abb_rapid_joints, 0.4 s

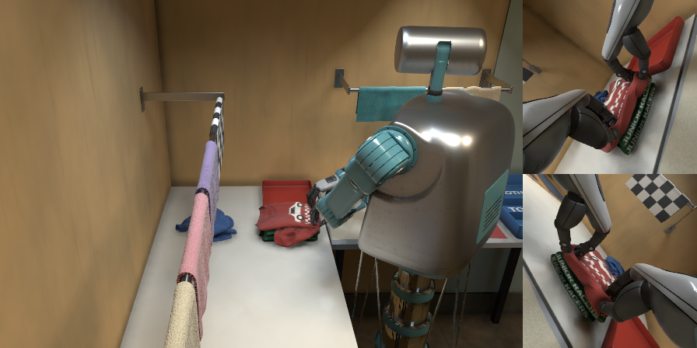R joints 18 29 -29 79 83 -39 -72, 482 -157 66, 28 25 -93, 45 82 36, 3, tips 18 41 123, 21 60 125, 4 57 124. L joints 38 -12 -93 65 -18 -97 98, 397 -62 66, 28 25 -93, -93 -19 -33, 0, tips 15 -41 123, 21 -55 125, 4 -56 124. Torso joints 417. Base. Camera -407 1159 986, 59 -67 -45, -75 -66 0
T_ROB_R: MoveAbsJ [17.7,28.7,-28.8,78.9,83.4,-39.3,-72.0], vmax, fine, tool0;
T_ROB_R: g_MoveTo 2.8;
T_ROB_R: Set_thumb [17.9,40.8,123.1];
T_ROB_R: Set_index [20.9,59.9,125.4];
T_ROB_R: Set_middle [3.9,57.2,124.3];
T_ROB_L: MoveAbsJ [37.7,-12.2,-93.3,64.6,-17.9,-96.6,97.6], vmax, fine, tool0;
T_ROB_L: g_MoveTo 0.0;
T_ROB_L: Set_thumb [15.2,-40.9,122.8];
T_ROB_L: Set_index [21.5,-55.3,125.0];
T_ROB_L: Set_middle [4.2,-55.8,124.5];
Set_torso [417.1];
Set_base [0.0,0.0,0.0];

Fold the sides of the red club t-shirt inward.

T_ROB_R: MoveAbsJ [17.7,28.6,-28.8,78.7,83.4,-39.3,-72.1], vmax, fine, tool0;
T_ROB_R: g_MoveTo 16.0;
T_ROB_R: Set_thumb [14.7,31.3,124.3];
T_ROB_R: Set_index [20.7,61.9,125.3];
T_ROB_R: Set_middle [3.9,61.5,125.4];
T_ROB_L: g_MoveTo 14.6;
T_ROB_L: Set_thumb [15.3,-31.4,124.2];
T_ROB_L: Set_index [21.1,-62.4,124.9];
T_ROB_L: Set_middle [4.2,-61.1,125.5];
